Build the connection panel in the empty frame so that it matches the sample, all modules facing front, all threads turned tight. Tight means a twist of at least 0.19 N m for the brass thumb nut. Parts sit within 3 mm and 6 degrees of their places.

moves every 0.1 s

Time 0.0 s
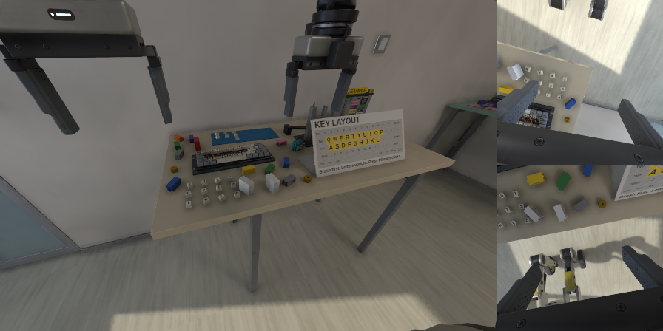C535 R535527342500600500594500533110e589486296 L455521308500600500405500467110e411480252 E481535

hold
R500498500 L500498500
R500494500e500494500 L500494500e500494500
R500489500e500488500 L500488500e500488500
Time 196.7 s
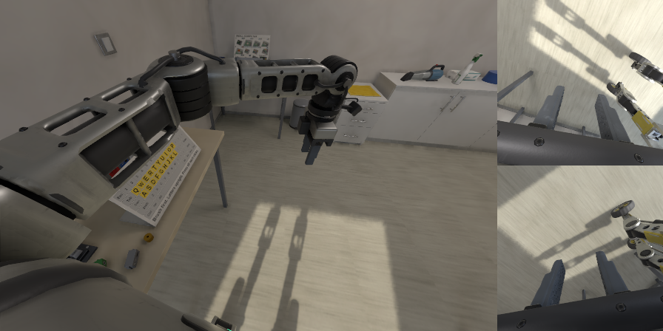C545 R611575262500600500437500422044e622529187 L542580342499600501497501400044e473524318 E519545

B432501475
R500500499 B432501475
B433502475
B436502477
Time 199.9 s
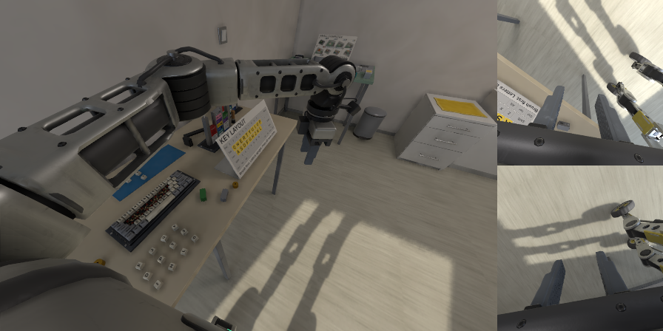C545 R610574262500600500437500422044e623529187 L542580342500600501497501400044e475524321 E519545

B521501580
L500500500 B520501577
B519501574
B517502569
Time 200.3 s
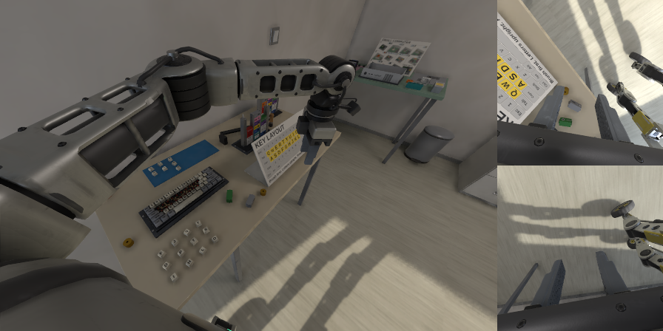C545 R610575262500600500437500422044e623529188 L542580342500600501497501400044e475524321 E519545

B516501564
B515501557
R501500499 B513500549
B510500540
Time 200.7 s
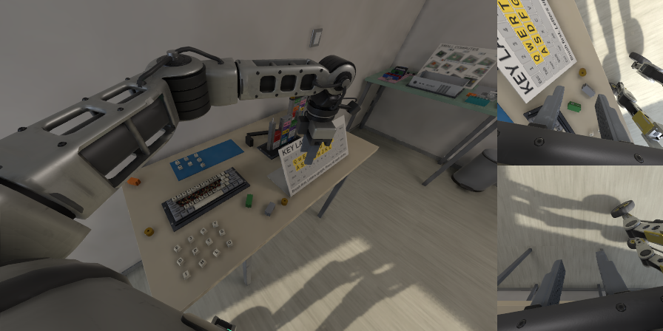C545 R611575262500600500437500422044e624529189 L542580342500600500497500400044e474524321 E519545

L501500499 B508500531
B506501522
R500500499 B503500512
hold
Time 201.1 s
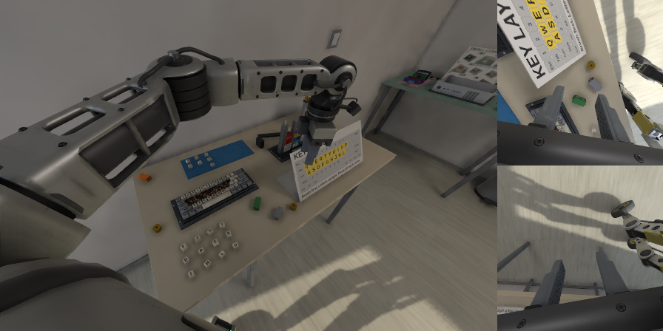C545 R611574262500600500437500423044e624529191 L542580342500600500497500400044e473524321 E519545

L501499499
R501500499 L501499499
hold
hold
